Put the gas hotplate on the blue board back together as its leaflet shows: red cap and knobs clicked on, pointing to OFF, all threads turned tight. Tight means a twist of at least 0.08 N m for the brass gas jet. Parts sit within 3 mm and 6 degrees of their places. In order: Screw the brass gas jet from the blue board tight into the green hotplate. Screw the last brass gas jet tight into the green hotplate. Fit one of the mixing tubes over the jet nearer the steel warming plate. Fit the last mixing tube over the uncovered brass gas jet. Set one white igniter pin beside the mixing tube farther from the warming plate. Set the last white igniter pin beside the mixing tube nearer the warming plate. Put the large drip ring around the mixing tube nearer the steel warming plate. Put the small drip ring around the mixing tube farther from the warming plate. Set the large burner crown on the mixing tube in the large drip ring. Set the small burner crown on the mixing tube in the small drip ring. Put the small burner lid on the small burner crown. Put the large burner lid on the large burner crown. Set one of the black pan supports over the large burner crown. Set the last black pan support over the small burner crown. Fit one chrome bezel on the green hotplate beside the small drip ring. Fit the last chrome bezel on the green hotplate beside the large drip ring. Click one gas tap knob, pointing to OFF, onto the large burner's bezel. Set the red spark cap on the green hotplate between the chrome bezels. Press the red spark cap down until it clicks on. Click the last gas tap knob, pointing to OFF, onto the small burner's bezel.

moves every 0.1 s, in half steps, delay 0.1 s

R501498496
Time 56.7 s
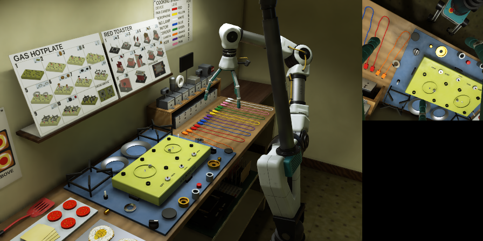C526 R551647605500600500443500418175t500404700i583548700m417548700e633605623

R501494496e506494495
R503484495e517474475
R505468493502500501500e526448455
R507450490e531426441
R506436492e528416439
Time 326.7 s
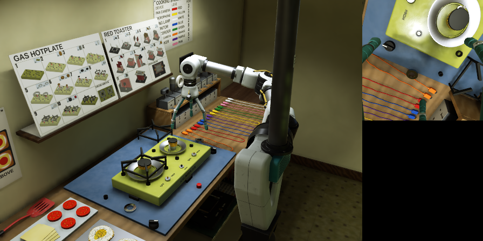C526 R509686620500600500419500558175t500405699i582547700m418547700e594628598

hold
R494500501500528500500
R488502506502558501500
R479506512502594501500
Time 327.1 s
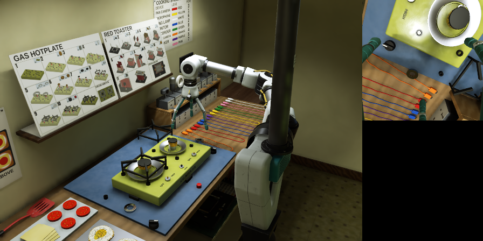C526 R509686620500600500422500563175t500405699i582547700m418547700e594628598

R473508518501620503500
R469510520501636503500
R468510522501644503500
R468510522501646503500e469498503
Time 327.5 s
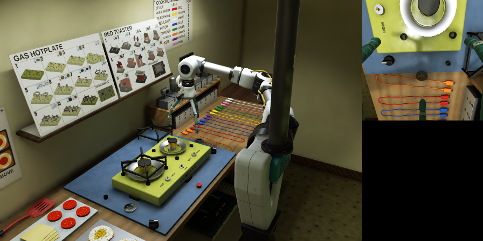C526 R505687623500600500464500593175t500405699i582547700m418547700e591628598

R468510519501648503500e470494501
R468510522499648504500
R468508522499648504500
R468510522499648504500
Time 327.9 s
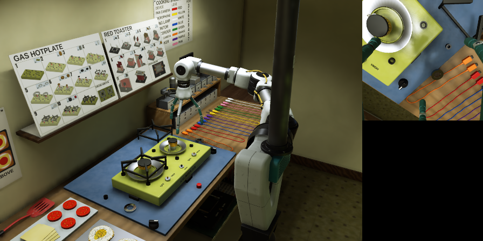C526 R500690627498600501549500587175t500405699i582547700m418547700e584628598

R468510522499648504500
R466510521499648504500
R469510520499648504500
R469512520497648505500
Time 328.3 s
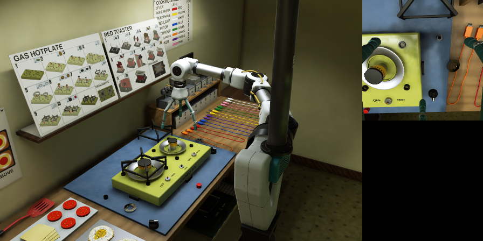C526 R495691630497600501593502536175t500405699i582547700m418547700e580628598

R468512522497648505500
R468510522497648505500
R468510522498646506500e463500497
R469510520497646505500
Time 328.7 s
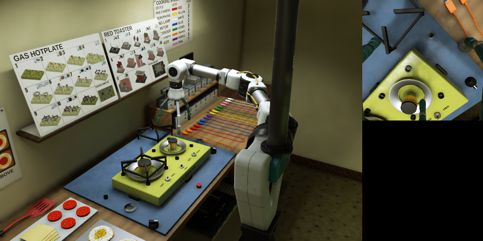C526 R489694635496600502587504450175t500405699i582547700m418547700e573629598

R469510520495646507500
R468510522495648507500
R468510522495648507500
R468510522495648507500
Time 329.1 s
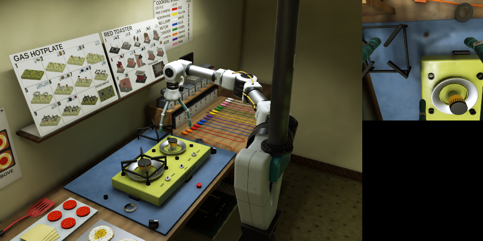C526 R484696639495600503526504403175t500405699i582547700m418547700e567630597

R469510520494648508500
R468510522494648508500
R468510522493648507500
R468510522493648507500
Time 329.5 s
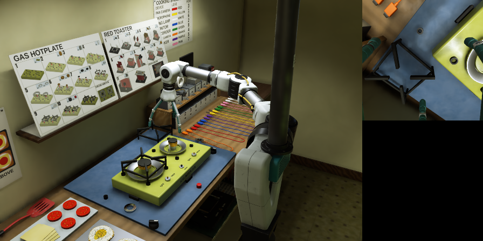C526 R480698642494600504458501409175t500405699i582547700m418547700e563630596

R469510520492648509500
R469510520492646509500
R469510520492646509500
R469510520492644509500
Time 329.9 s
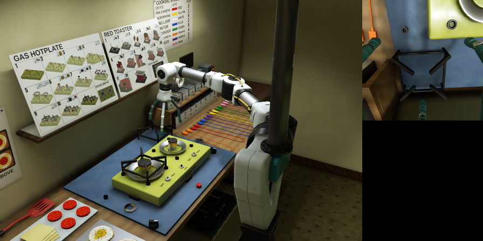C526 R474700646493600504403494475175t500405699i582547700m418547700e553632594

R470512518492636509500
R478520514494606505500
R485526507497572505500
R493522503499538502500
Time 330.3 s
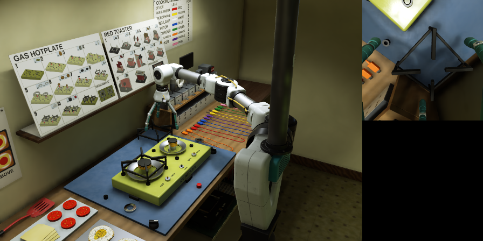C526 R469703650492600504410491542175t500405699i582547700m418547700e546633591

hold
hold
R502498494
hold
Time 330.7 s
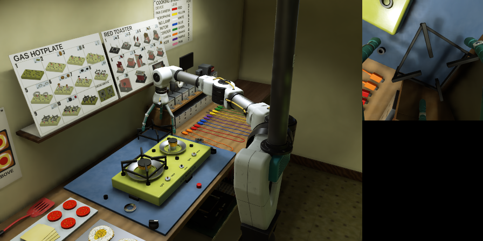C526 R469705650492600505415491552175t500405699i582547700m418547700e545634591

hold
R503514495502500501500
R503532495
R503550495
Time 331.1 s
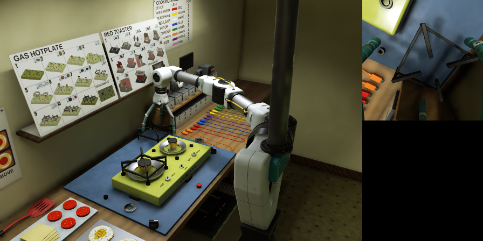C526 R468706650492600505415491552175t500405699i582547700m418547700e546635591

R502558497
R501554496
R501542496
R501524496
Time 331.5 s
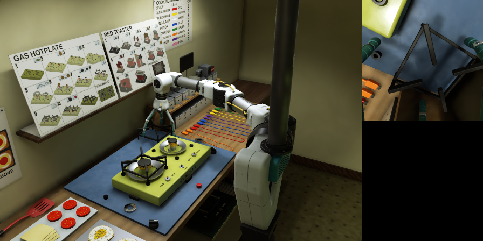C526 R468715650492600505415490552175t500405699i582547700m418547700e546639591

hold
hold
R503498495t500503500i498499500m502499500
Rt500509500i493496500m507496500
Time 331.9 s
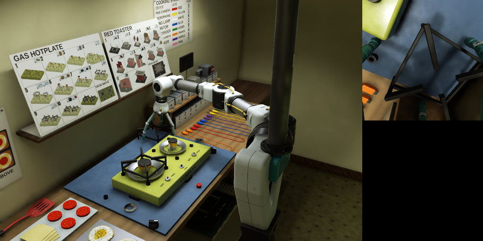C526 R468718650492600505415490552175t500406699i582547700m418547700e546640591

Rt500512500i490494500m510494500
Rt500512500i490495500m509494500
R501496496t500512500i496498500m499501500
Rt500512500i501501500
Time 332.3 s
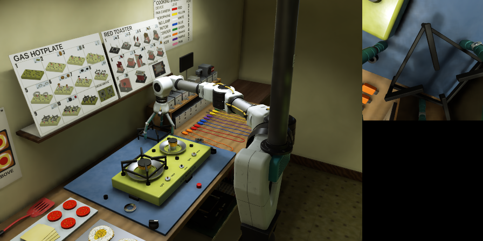C526 R468718650492600505415490552153t500423700i574542699m424542699e546640591

Rt500512500
Rt500512500
Rt500512500
Rt500512500
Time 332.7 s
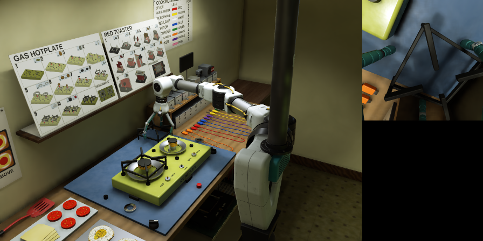C526 R468718650492600505415490552145t500439700i575543699m423545700e546640591

Rt500511500
Rt500503500i491495502m508495502
Rt500501500i497499500m502499500
Rt500501500i498499500
Rt500509499i490495502m509495502
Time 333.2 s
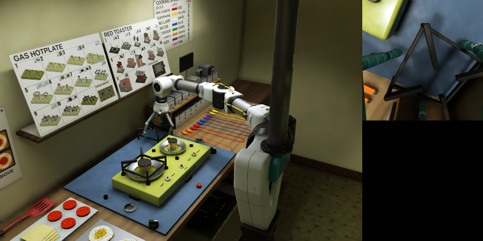C526 R468718650492600505415490552137t500448700i573542699m424543700e546640591

Rt500515498i481490503m518490504
Rt500516498i476487504m523487505
Rt500510499
Rm523489504
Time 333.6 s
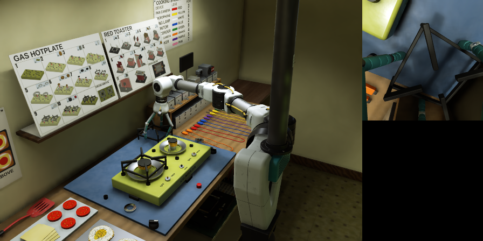C526 R468718650492600506415490552127t500458698i572539700m425541700e546640591

Rm523490504
Ri477490503m523491504
R503496495500500500500
hold
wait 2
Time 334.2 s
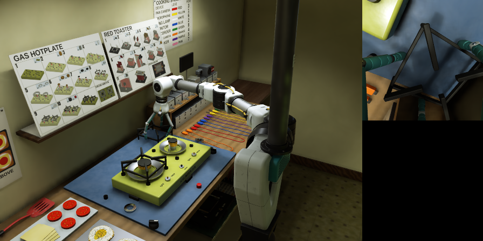C526 R468718650491599506415490552126t500458698i572539700m425541700e546640591

Rt500508499i476491503
hold
hold
Rm524492504
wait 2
R503484495
R503470495
R502454494i475492503
R500438493
R501416491
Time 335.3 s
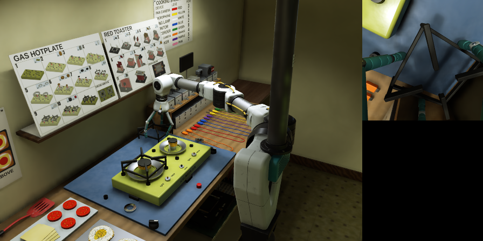C526 R469715650492600505415490552126t500458698i572539700m425541700e547639591

R504398491502496501500
R511388476500482500500
R521394459500462500500e537454513
R534422433499436497500e564466520
